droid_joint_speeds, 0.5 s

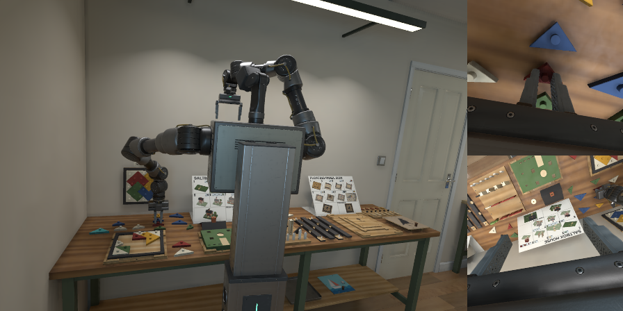R joints 162 -11 -120 82 -44 76 -162, 381 66 1452, 0 0 -100, 0 100 0, 110. L joints 75 48 -118 85 -50 -6 -45, 477 419 826, 0 0 -100, 13 -99 0, 19. Torso joints 862. Base. Camera -903 260 1434, 97 -18 -14, -17 -98 8

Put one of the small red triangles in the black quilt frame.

[0.00, 0.00, 0.00, -0.01, 0.00, 0.00, 0.00, 0.00, -0.01, -0.01, 0.00, -0.01, 0.00, 0.01, 0.00, 1.00, 0.000, 0.000, 0.000, 0.000]
